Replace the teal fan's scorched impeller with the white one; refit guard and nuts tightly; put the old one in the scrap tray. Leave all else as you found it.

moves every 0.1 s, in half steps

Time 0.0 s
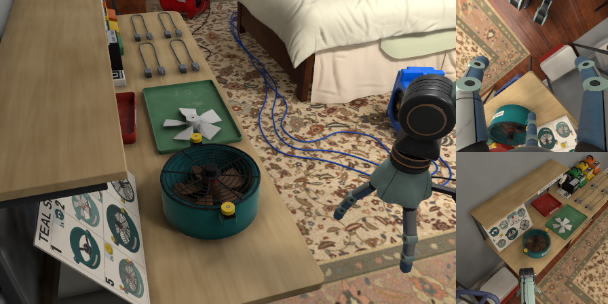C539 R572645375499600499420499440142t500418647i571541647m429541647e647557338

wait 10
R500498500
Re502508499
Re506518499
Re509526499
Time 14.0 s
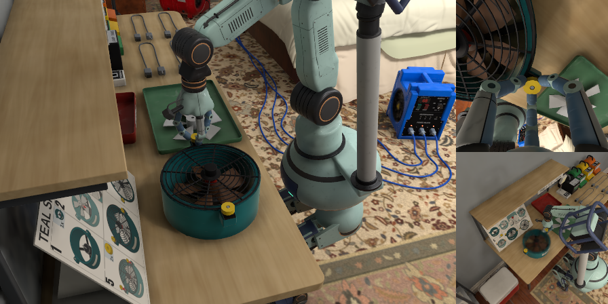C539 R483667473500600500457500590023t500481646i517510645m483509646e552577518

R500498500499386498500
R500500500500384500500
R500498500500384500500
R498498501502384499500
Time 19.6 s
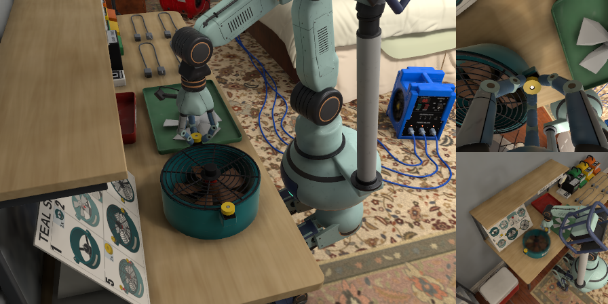C539 R483667473500600500566500575024t500480646i517510646m482511646e552577518

R500500500502406499500m518490490
R500498500502384499500t500516493i481487489m519490490
R500498500500382500500t500518491i479485487m522489488
R500500500500382500500t500520490i477483485m524488486
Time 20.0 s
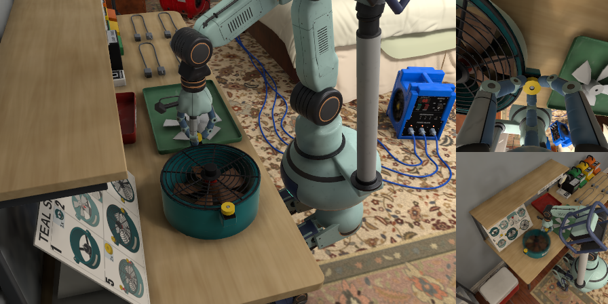C539 R483667473500600500505500600023t500481646i516511646m482510646e552577518

R500498500499382498500t500521489i476482484m525487484
R500498500501380497500
R500500500500382500500
R500500500500380500500
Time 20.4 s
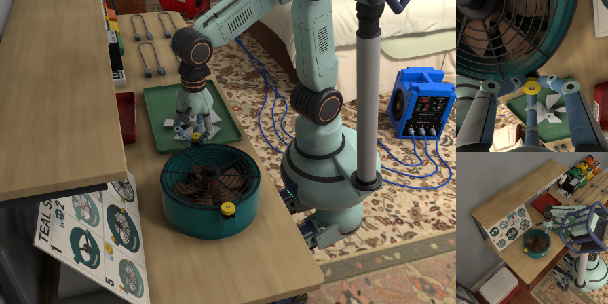C539 R483667473500600500418500558022t500481646i515510646m482510646e552577518

R500498500502382499500
R500498500502380499500i477482484
R500500500501378497500
R500500500499382498500
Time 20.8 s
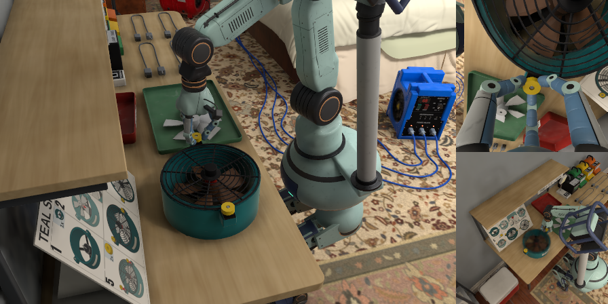C539 R483667473500600500404500473022t500481646i515510646m483510646e552577518

R500498500500382500500i478481484
R500498500500380500500
R500500500502380499500
R500498500502380499500
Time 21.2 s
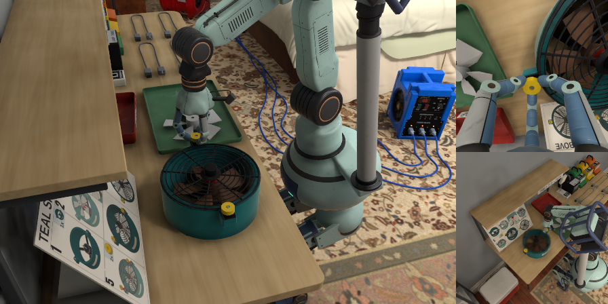C539 R483667473500600500451500413022t500481646i516510646m483510646e552577518

R500498500502384499500
R500500500500380500500
R500498500500380500500
R500498500500382500500
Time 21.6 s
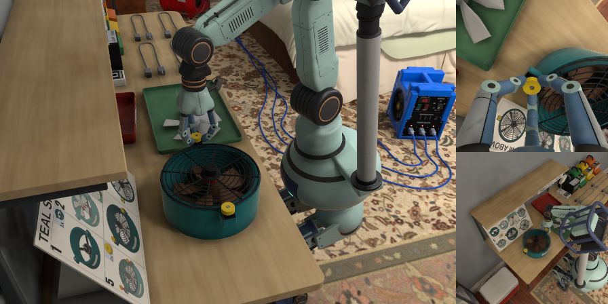C539 R483667473500600500547500412022t500481646i516510646m483510645e552577518

R500500500502382499500
R500498500502382499500
R500498500499380498500
R500500500499382498500i478480484m524487485
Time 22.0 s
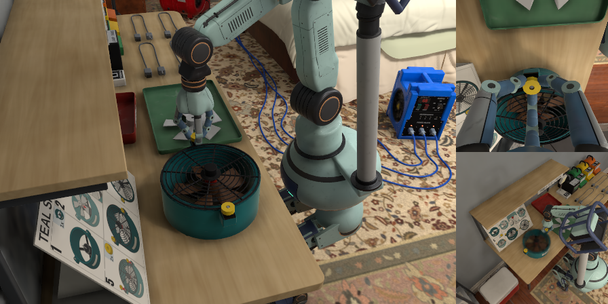C539 R483667473500600500598500480022t500481646i516510646m483510645e552577518

R500498500500388500500t500516492i482486489m518490490
R500498500500432500500t500506498i494495497m507496497
R500500500500480500500t500499500i500501500m499500500
R500500500500510500500t500497500i502502500m497502500
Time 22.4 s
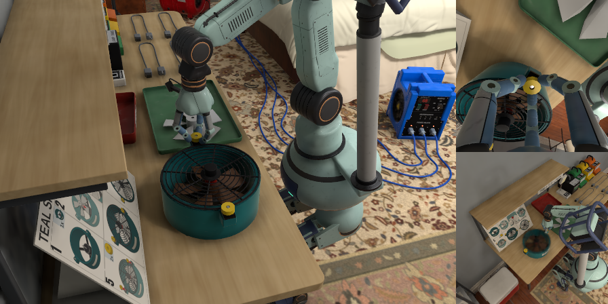C539 R483666473500600500595500532025t500480647i517510647m482511646e552577518

R500500500500530500500t500495500i504502500m496503500
R500500500500564500500t500491500i509505500m492505500
R500500500498598501500i508504500m494503501
R500500500499614503500i505502500
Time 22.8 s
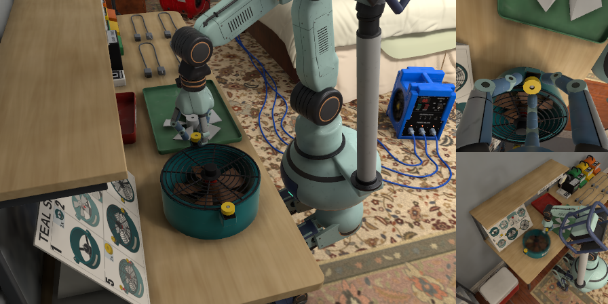C539 R483666473500600500599500486041t500472647i524514647m476515646e552577518

R500500500500616500500t500499500
R500500500500616500500
R500500500500614500500
R500500500500618500500
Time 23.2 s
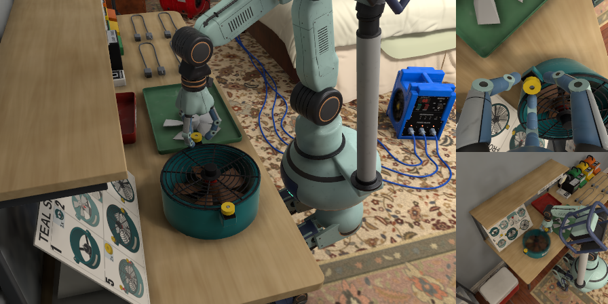C539 R483666473500600500563500422043t500470647i526515647m474515647e552577518

R500500500500618500500
R500500500501618502500
R500500500501616502500
R500500500498614501500
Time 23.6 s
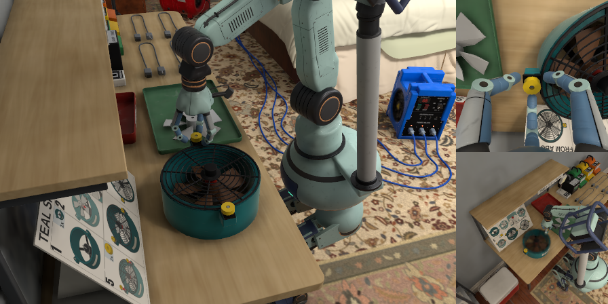C539 R483666473500600500469500405043t500471647i526514647m474515647e552577518

R500500500498614501500
R500500500500616500500
R500500500500616500500
R500500500500618500500
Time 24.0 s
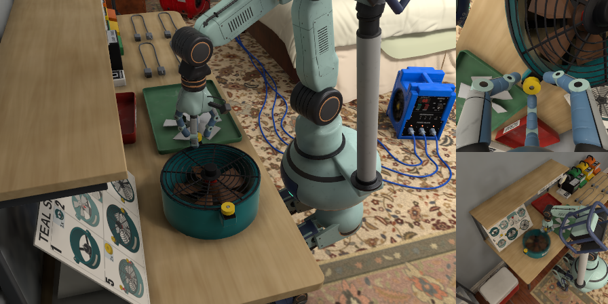C539 R483666473500600500408500462043t500471647i526514647m474515647e552577518

R500500500501618502500
R500500500501618502500
R500500500499616503500
R500500500498616501500
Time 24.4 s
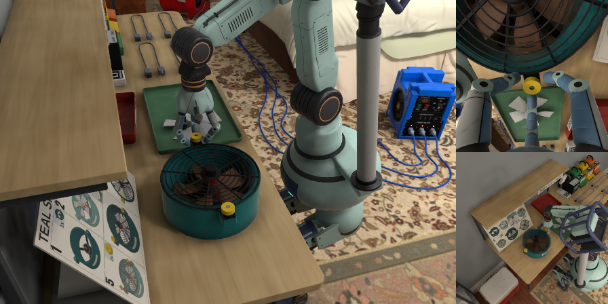C539 R483666473500600500412500547043t500471647i526514647m474515647e552577518

R500500500498616501500
R500500500500616500500
R500500500501616502500t500505500i495498500m505497500
R500500500501616502500
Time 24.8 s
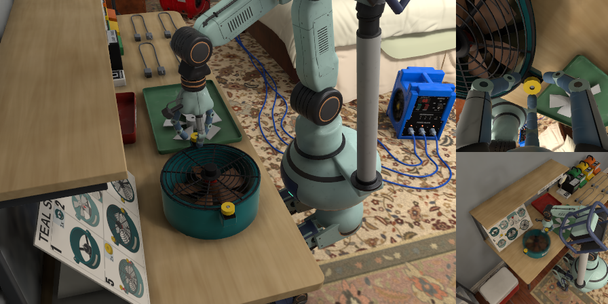C539 R483666473500600500468500595043t500471647i526514647m474515647e552577518

R500500500499618503500t500505500i495497500
R500500500498618501500t500505500i495497500m505497500
R500500500500610500500t500505500i495497500m505497500
R500500500500568500500t500505500i495497500m505497500
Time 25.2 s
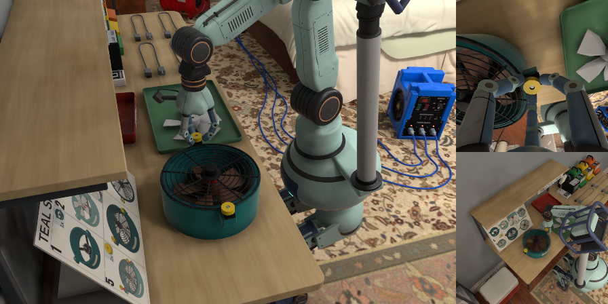C539 R483666473500600500560500580028t500478647i519511647m481511647e552577518

Rt500503500i495497500m505497500
Rt500505498i493497497m506496497
Rt500513494i483491491m516490491
R500500500500492500500t500520489i474486483m524486483
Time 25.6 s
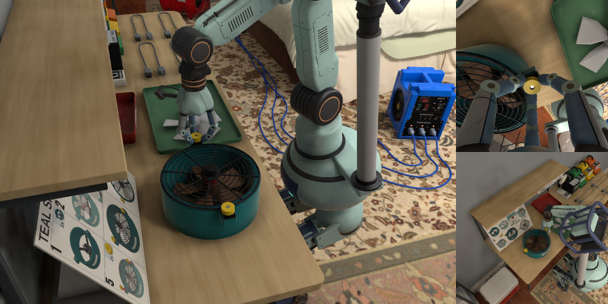C539 R483666473500600500568500573024t500480647i518509647m483510647e552577518

R500500500500450500500t500522488i473486481m526485482
R500500500502406499500t500521489i473486482
R500498500502386499500i475484482m526487483
R500498500500382500500
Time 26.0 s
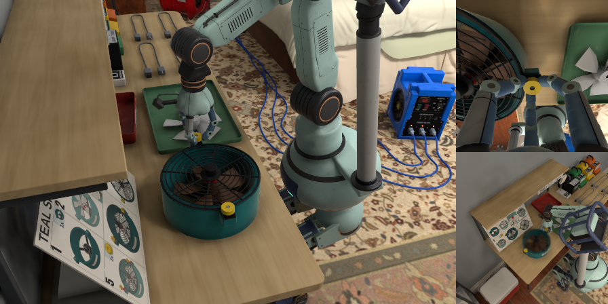C539 R483667473500600501516499599022t500481646i516511646m483507646e552577518

R500498500499382498500i476483483m527489483
R500498500499382498500
R500498500500380500500
R500498500500380500500
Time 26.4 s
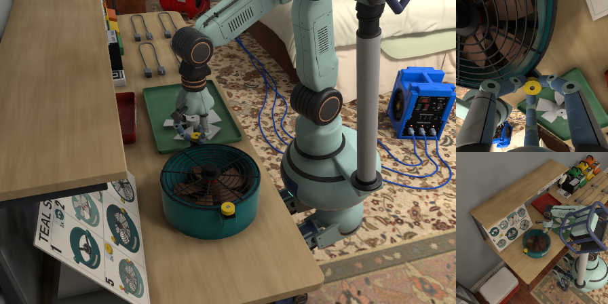C539 R483667473500600500442500582022t500481646i516510646m483508646e552577518

R498498501502382499500
R498498501501380497500
R499498498499382498500m527490483
R499498498500382500500
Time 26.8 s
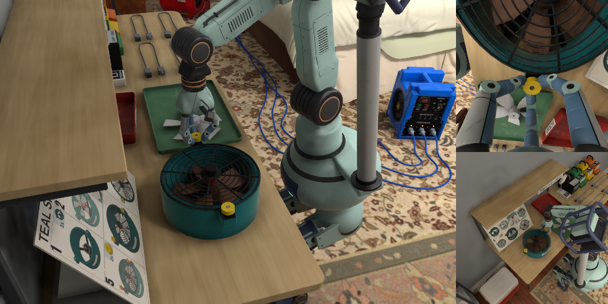C539 R483667473500600500400500507022t500481646i516510646m483508646e552577518

R499498498500380500500
R499498498502378499500
R499498498502380499500
R499498498499380498500
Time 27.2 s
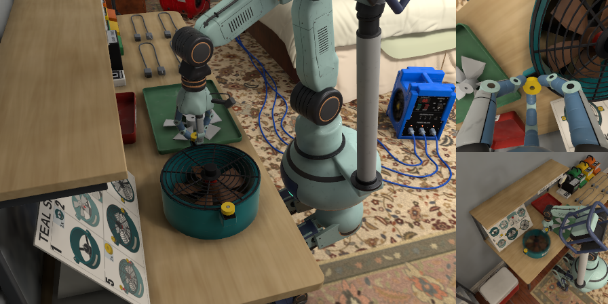C539 R483666473500600500433500426022t500481646i516510646m483508646e552577518

R499498498499382498500
R500498500500382500500i476483483m528491484
R502498499500380500500
R502498499502380499500
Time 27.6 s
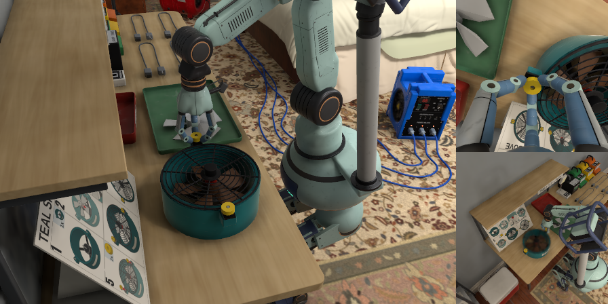C539 R483666473500600499526500403022t500481646i517509646m484509646e552577518

R502498499502382499500
R502498499500380500500
R502498499500380500500
R503498501502380499500
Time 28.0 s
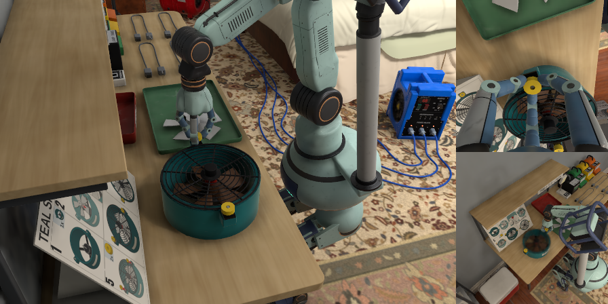C539 R482666473500600500591500458022t500481646i518509646m484510646e552577518

R501498502502378499500
R501498502499392498500t500515493i480488488m520492489
R501498502499430498500t500505498i493495497m507497497
R501498502500478500500t500499500i501500500m499500500
